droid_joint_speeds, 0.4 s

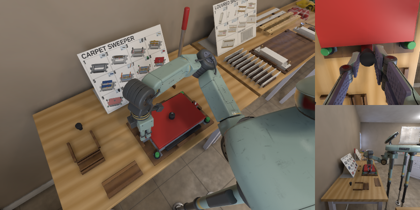R joints 1 103 -65 120 -65 104 -160, 397 327 90, 0 0 -100, -96 -27 0, 26. Torso joints 578. Base. Camera 108 360 694, 55 -17 -82, -26 -96 2

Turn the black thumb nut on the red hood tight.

[0.17, 0.38, -0.19, 0.01, 0.20, -0.37, 1.89, 0.83, 0.001, 0.000, 0.000, 0.000]
